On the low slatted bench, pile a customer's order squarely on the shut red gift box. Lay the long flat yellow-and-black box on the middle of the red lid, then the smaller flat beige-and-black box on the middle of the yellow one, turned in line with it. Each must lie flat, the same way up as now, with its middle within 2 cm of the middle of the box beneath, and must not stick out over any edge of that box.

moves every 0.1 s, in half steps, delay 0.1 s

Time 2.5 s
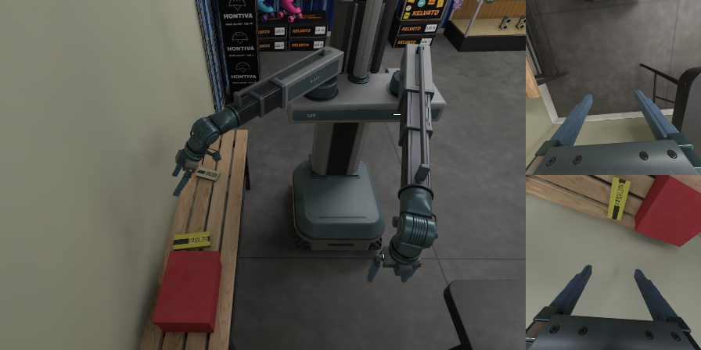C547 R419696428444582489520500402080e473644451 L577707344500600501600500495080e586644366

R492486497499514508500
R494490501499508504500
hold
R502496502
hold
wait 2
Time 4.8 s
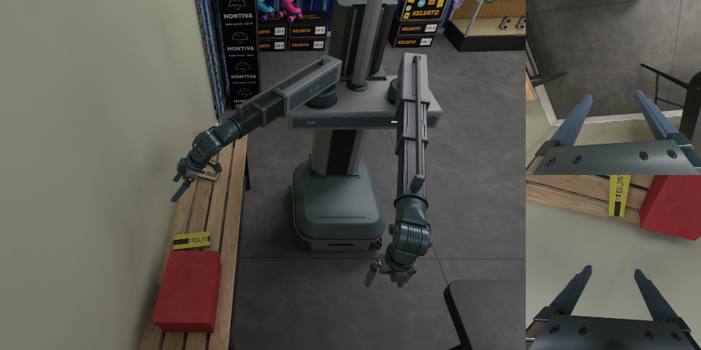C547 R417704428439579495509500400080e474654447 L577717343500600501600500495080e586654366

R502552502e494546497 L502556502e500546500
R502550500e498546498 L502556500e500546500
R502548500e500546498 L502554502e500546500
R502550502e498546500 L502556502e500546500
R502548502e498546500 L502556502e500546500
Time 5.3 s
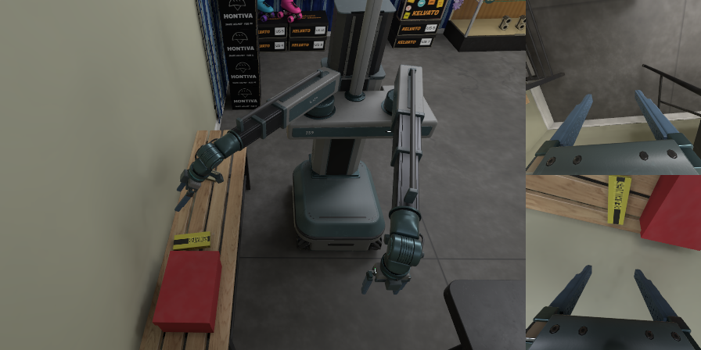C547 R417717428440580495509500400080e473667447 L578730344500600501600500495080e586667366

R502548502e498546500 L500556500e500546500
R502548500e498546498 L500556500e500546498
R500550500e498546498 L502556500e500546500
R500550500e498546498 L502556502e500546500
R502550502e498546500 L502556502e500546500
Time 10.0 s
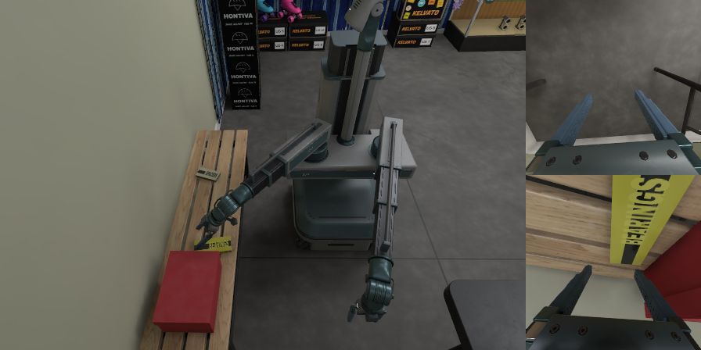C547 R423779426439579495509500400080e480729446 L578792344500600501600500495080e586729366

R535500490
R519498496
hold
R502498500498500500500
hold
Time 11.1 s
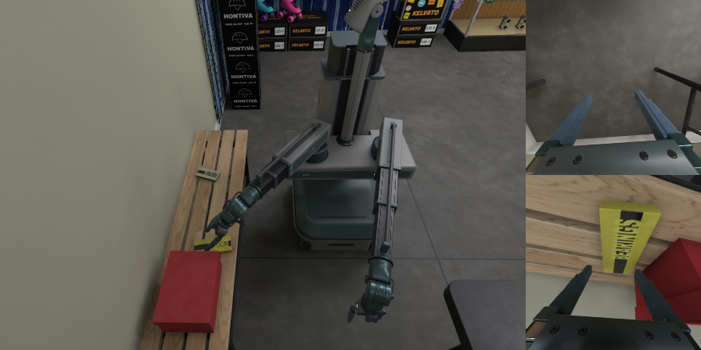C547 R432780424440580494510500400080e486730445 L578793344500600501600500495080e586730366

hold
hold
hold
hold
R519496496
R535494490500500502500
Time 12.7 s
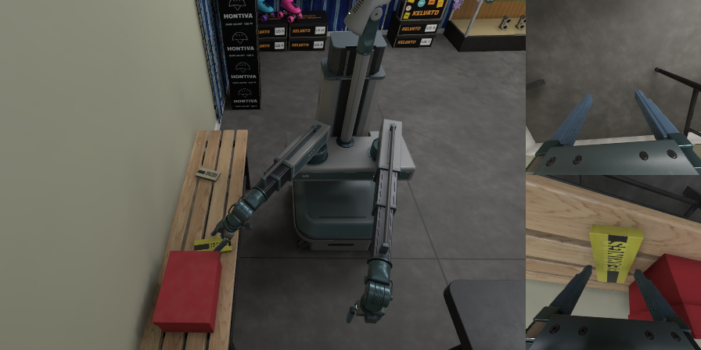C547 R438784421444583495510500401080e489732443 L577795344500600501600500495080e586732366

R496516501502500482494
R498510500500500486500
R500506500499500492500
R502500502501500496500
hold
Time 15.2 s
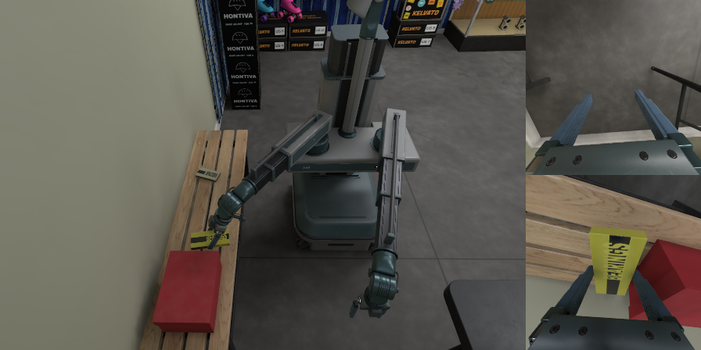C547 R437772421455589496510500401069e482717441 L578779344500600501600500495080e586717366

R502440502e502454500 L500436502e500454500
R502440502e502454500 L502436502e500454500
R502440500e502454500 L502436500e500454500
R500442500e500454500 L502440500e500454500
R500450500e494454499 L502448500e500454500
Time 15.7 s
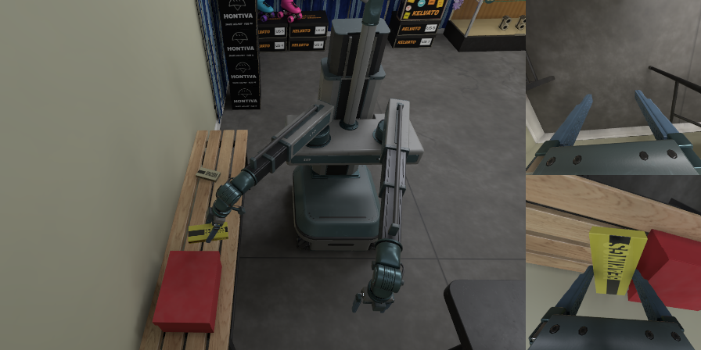C547 R437761421456589496510500401069e482705441 L577768344500600501600500495080e586705366

R502466502e492466499 L502464500e500466500
hold
hold
L500498502
hold
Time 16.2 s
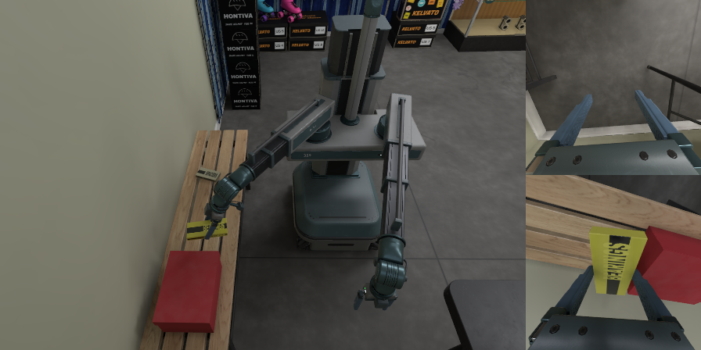C547 R437755421457590496510500401069e481698441 L578761344500600501600500495080e587698366

hold
R497494490500492500500
R493494477500482500500
R490496466500474500500
R489496458500466500500
R488496454498464500500
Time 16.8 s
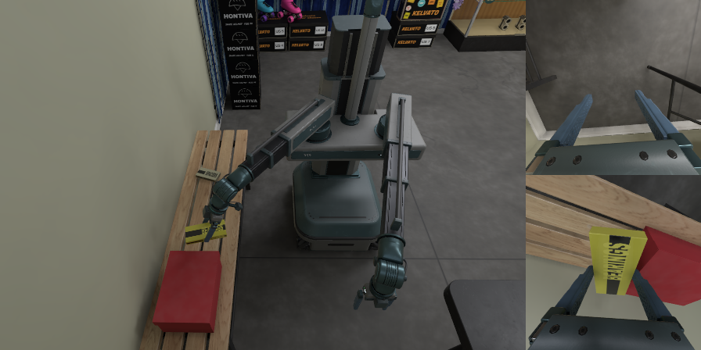C547 R436755416458590491521501402069e479698440 L577761344500600501600500495080e586698366

R488496452498462502500
R488496454500462502500
R488496454500464502500
R488496454500464500500
R490494454498464500500
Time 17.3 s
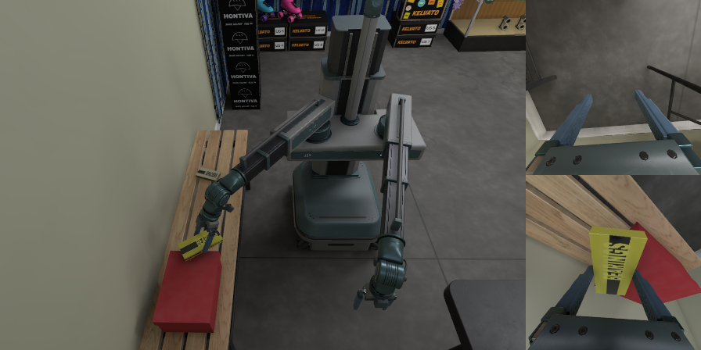C547 R432755404463590478552501415069e473698435 L577761344500600501600500495080e586698366

R490494454498462500500
R490494454500462500500
R490496454500464500500
R490496454500464500500
R489494456500464500500
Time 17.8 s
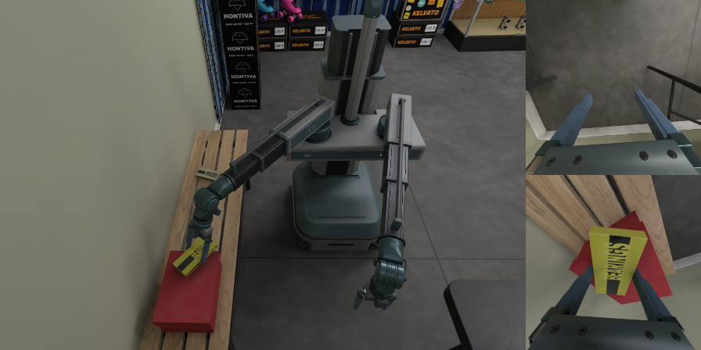C547 R429755392472590466578500437069e464698430 L577761344500600501600500495080e586698366

R489494456500462500500
R490494454498462500500
R492494455498464500500
R491494457500464500500
R491494459500464500500
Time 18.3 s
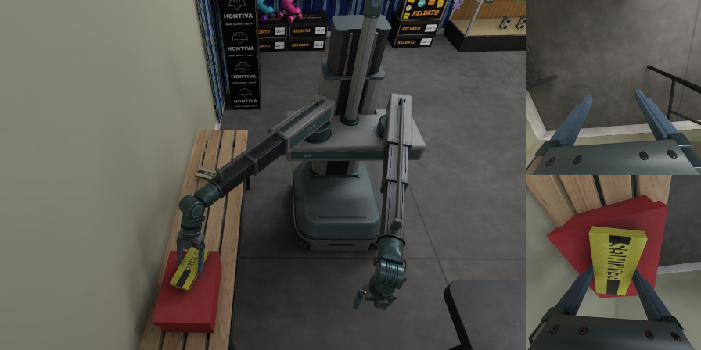C547 R426755381484590459593500463069e453698422 L577761344500600501600500495080e586698366

R490494465500468500500
R494494471500474500500
R497494479500482500500
R498494486500488500500
R499494494500494500500
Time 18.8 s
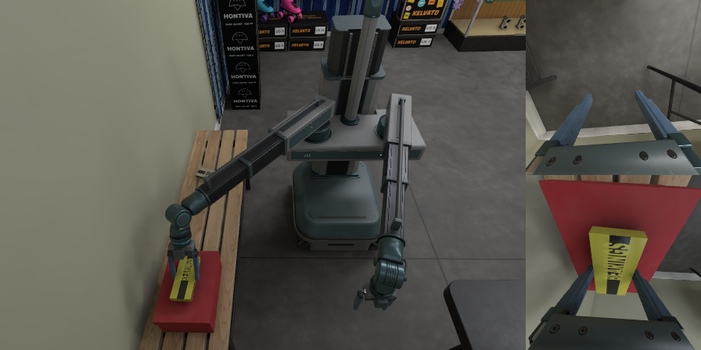C547 R424755371496590456600500492069e444698414 L577761344500600501600500495080e586698366

R500494498
hold
hold
R502498502 L502500500
R502508502e500514500 L502510500e500514500
R502520502e500526500 L502522500e500526500
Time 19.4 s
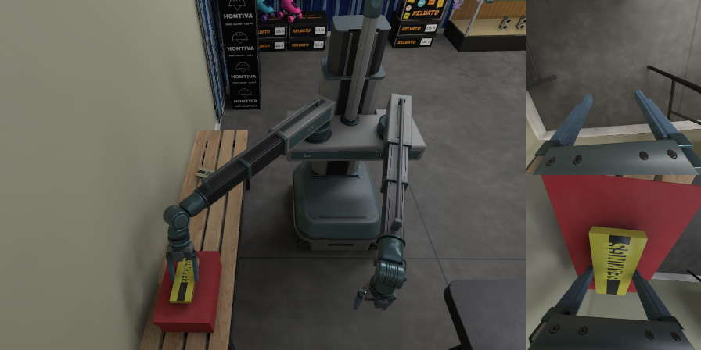C547 R423755370498590456600500494069e443698413 L577761344500600501600500495080e586698366

R500520500e498526500 L500522502e500526500
R500510500e498516498 L500512502e500516500
hold
R502494502 L502496500
R502494502500498500500
hold
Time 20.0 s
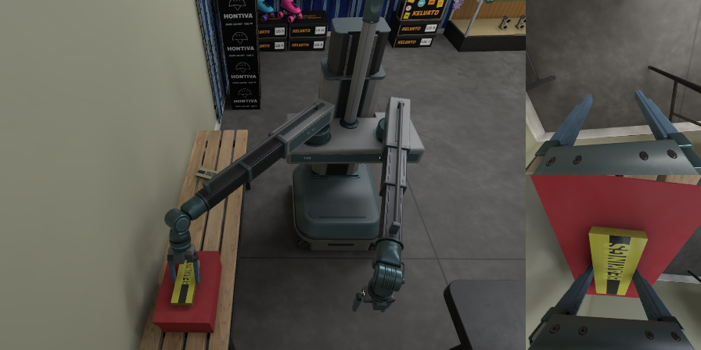C547 R423759369497590456600500494069e443702413 L577765344500600501600500495080e586702366

R500496500500500500510
hold
hold
hold
R502494502498500500500
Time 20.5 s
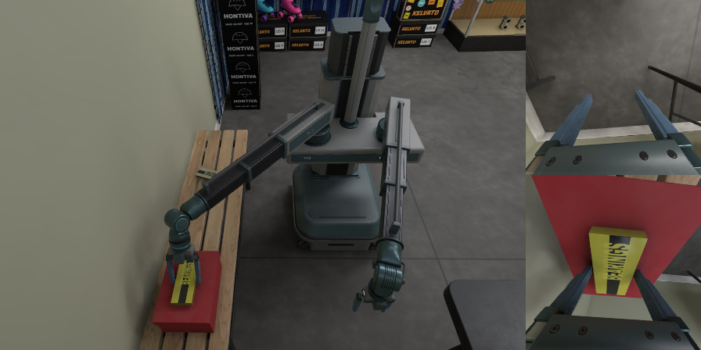C547 R423759369498590456600500495078e443702413 L578765344500600501600500495080e586702366

R502486502490500501500
R501476504480500501500
R502464512471500502500
R501460520469502502500
R499470536480508501500
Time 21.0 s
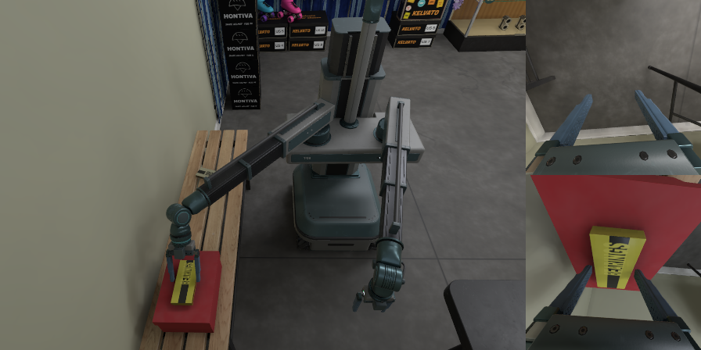C547 R423755370497584445600500495079e444702420 L577765344500600501600500495080e586702366

R495486552494516501500
R491496573500528500500
R488496593500536500500
R489496603500538500500
R489496605502538500500
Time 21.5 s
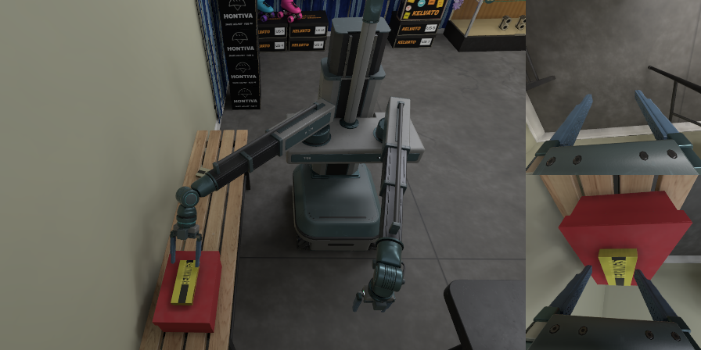C547 R422752386486579440597500477079e450702438 L577765344500600501600500495080e586702366

R489498605502540500500
R491498606502540500500
R491498606502538500500
R490498608502538500500
R490498610502538500500
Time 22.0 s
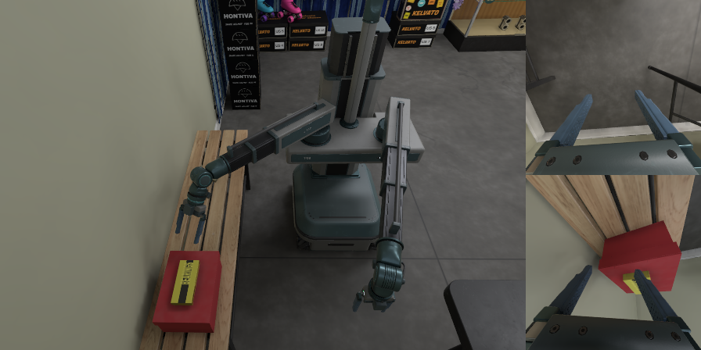C547 R419753413466579449583500445079e461702458 L578765344500600501600500495080e586702366

R492498610502540500500
R494498612500540500500
R496496612500538500500
R496498612500538500500
R496498612502540498500
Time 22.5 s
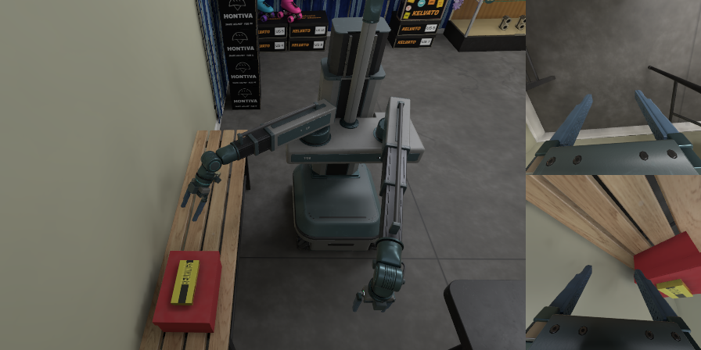C547 R417753442452580464559500419079e469702476 L578765344500600501600500495080e586702366

R498498615502540498500
R500498615502538500500
R500498615502538500500
R500498615500540500500
R502498615500540500500
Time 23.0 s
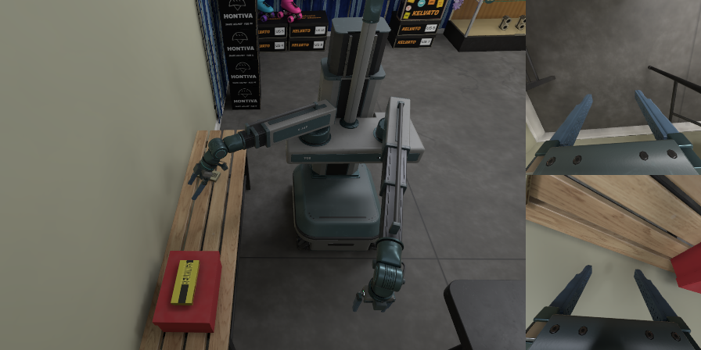C547 R416753472443581483528500404079e475702491 L578765344500600501600500495080e586702366

R503498615502540500500
R505498616502538498500
R505498616500538498500
R507498616500540500500
R508498612500538500500
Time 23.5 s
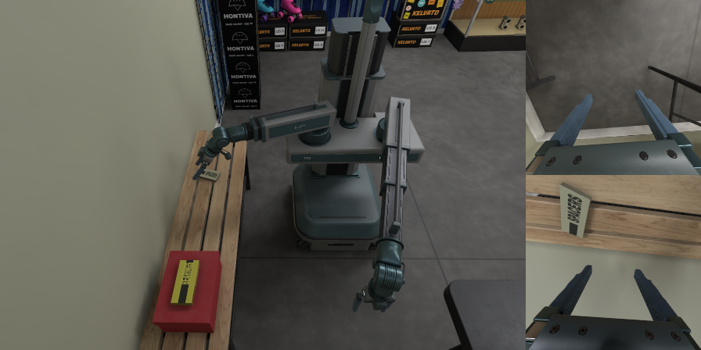C547 R417754501442581504493500400079e478702505 L578765344500600501600500495080e586702366

R508498598502534500500
R508498582502528500500
R507496559500520500500
R505498541500514500500
R503498521
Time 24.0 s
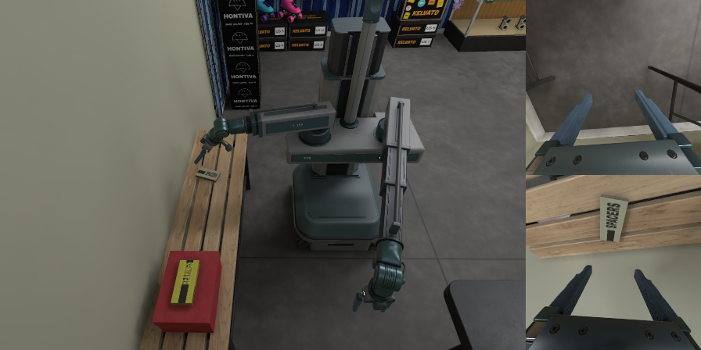C547 R419754525445581519466500406079e478702515 L578765344500600501600500495080e586702366

hold
hold
R500496500
R500498500
R500504500e498508498 L502504500e500508500
R502518500e498522498 L502518500e500522500
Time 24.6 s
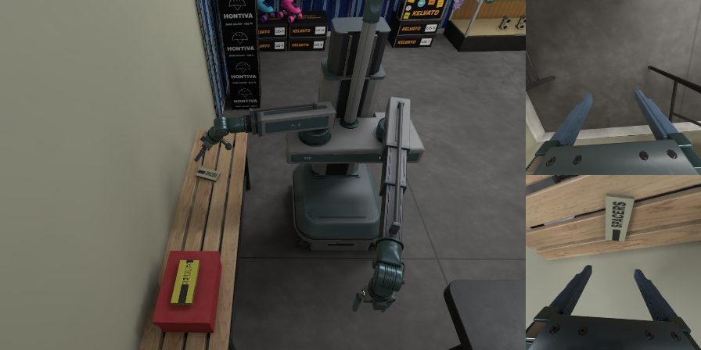C547 R419754527446582521463500407079e477702516 L577765344500600501600500495080e586702366

R502534500e498536498 L500534502e500536500
R502548500e494544499 L500548502e500544502
R500558502e490546501 L500558500e500546500
R500556502e492546501 L502556500e500546500
R500552500e496546499 L502556500e502546500
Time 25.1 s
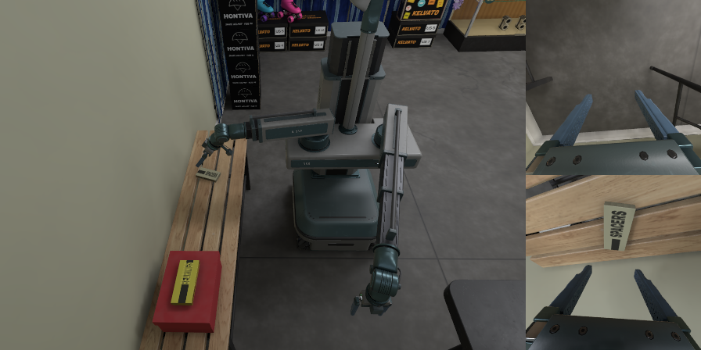C547 R419765527447583521464500407079e477711516 L577775344500600501600500495080e586711366

R502550500e498546498 L502556500e502546500
R502552500e498546500 L500558500e500546500
R502550502e498546500 L500556502e500546502
R502550502e498546500 L500556502e500546502
R500544500e502546498 L502550500e502546500
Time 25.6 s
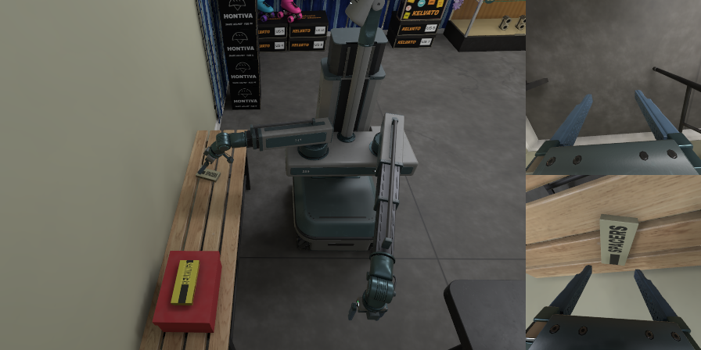C547 R419777527447583521464500407079e477724516 L577788344500600501600500495080e586724366

R500530500e504538497 L502536500e500538500
R502514500
hold
hold
hold
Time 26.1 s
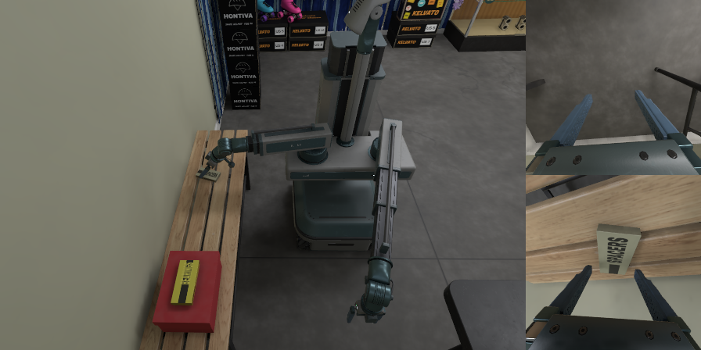C547 R419783527446582521463500407079e477731516 L578794344500600501600500495080e586731366

hold
R498504502499502496494
R494510501497502492500
R492516503494502485500
R496520503492502483500
R496518503492500483496
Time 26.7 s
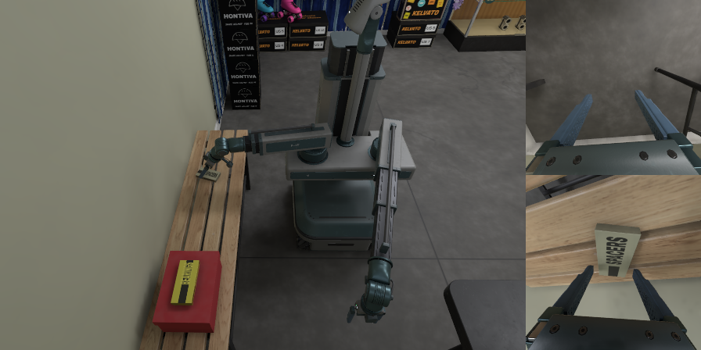C547 R418785527452585520462500407073e473731517 L578794344500600501600500495080e586731366

R498516502494500483500
R500510502496500487494
R500504502497500494500
R502500502498500498494
hold
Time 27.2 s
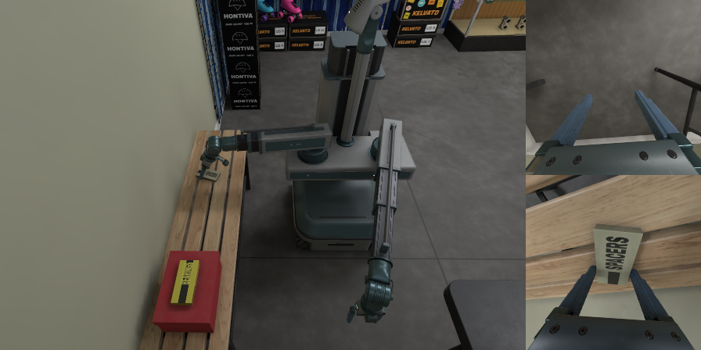C547 R418789528463591515462500407063e465731519 L578794344500600501600500495080e586731366

R502498500500500500494
hold
hold
R500496500 L500496500
R500486500e498490498 L500486500e500490500
R500472500e498476500 L500472500e500476500
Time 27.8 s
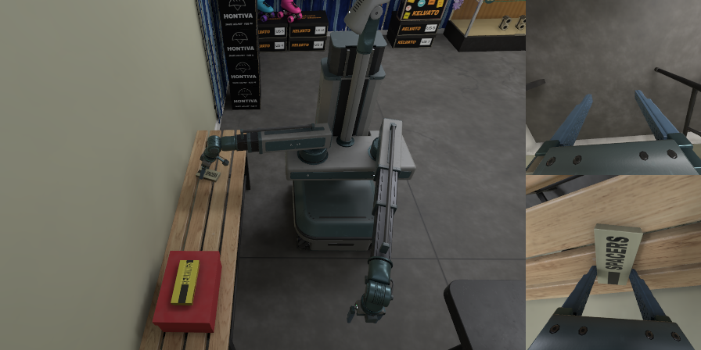C547 R418789528463592515462500407059e465731519 L578794344500600501600500495080e586731366

R502458502e500462500 L502458502e500462502
R502446500e504456499 L502448502e502456502
R502436500e508454497 L502438500e500454500
R500438500e506454497 L500438500e500454500
R500438502e502454498 L502438500e500454500
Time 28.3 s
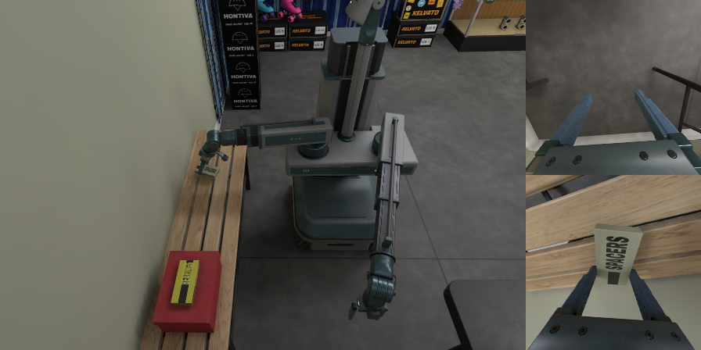C547 R418779528462591516462500407059e466722519 L577785344500600501600500495080e586722366

R502442502e500454500 L502440500e500454500
R502440500e502454498 L502438500e500454500
R502440500e502454498 L500438500e500454500
R502442500e500454500 L500440502e500454502
R502440502e500454500 L500438502e500454502
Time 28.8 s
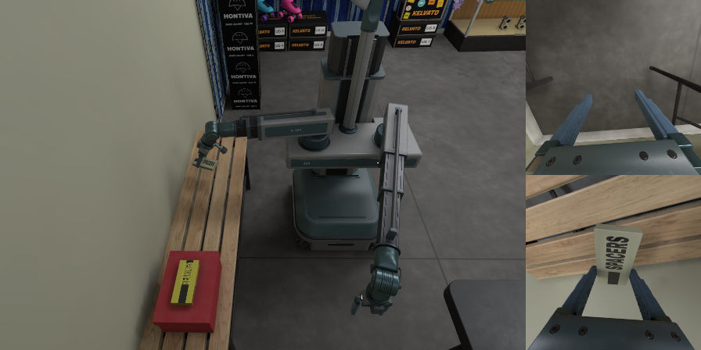C547 R417768528461591516462500407059e466709519 L578773344500600501600500495080e586709366

R502440502e500454500 L502438500e500454500
R502440500e500454498 L502438500e502454500
R502444500e498454500 L502440500e502454500
R500452500e492454501 L502448502e500454502
R500464502e492464501 L502462500e500464500
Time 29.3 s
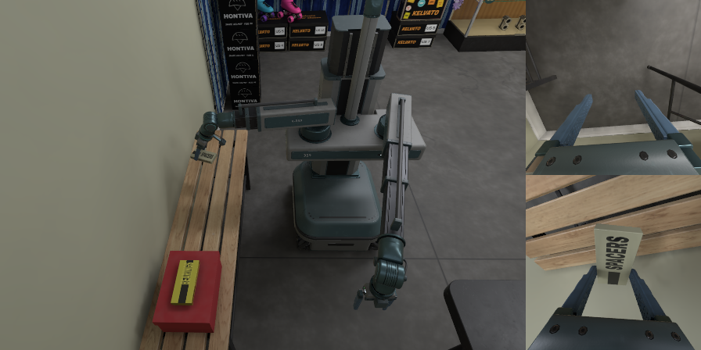C547 R418754528461591516462500407059e466697519 L577759344500600501600500495080e586697366

L502480500
hold
R502498500
hold
hold
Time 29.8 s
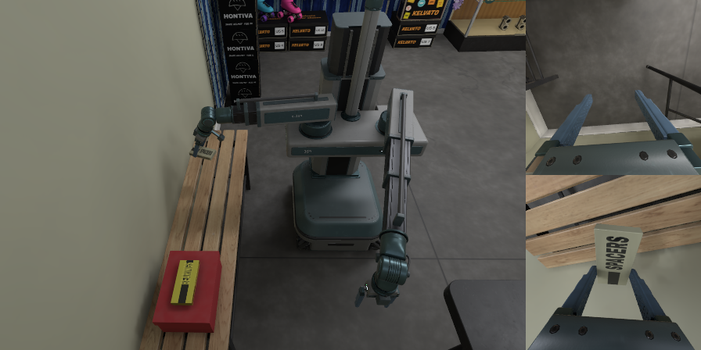C547 R417750528463592515462500407059e465692519 L578755344500600501600500495080e587692366

R501496474500492500500
R503496444500482500500
R503496414500472500500
R503498396500464500500
R503498383500460500500
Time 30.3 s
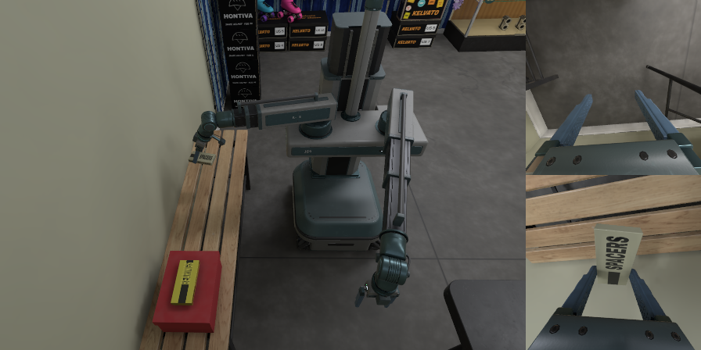C547 R418750515461591510476500403059e466692513 L578755344500600501600500495080e587692366

R505498384498460500500
R505498384498462500500
R505496384498462500500
R505496384498460500500
R504496386498460500500
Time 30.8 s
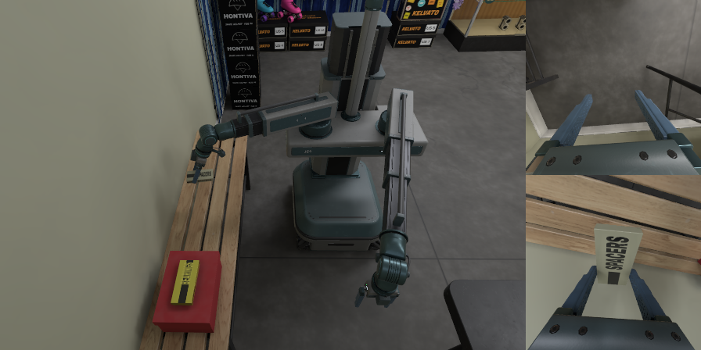C547 R418750484460592496511500401059e467692496 L578755344500600501600500495080e586692366

R505496384500462500500
R505496384500462500500
R507496384498460500500
R506496386498460500500
R506496386498462500500
